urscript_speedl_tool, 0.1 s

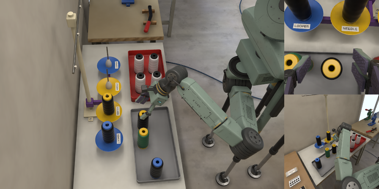R 26 1078 698, -51 86 -7, -13 0 99, 72. Camera 1249, 2 81 58, 100 -2 0

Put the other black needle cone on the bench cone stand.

speedl(in_tool([-0.050, -0.001, 0.075, 0.00, 0.00, 0.00]), a=5)
rq_move(102)
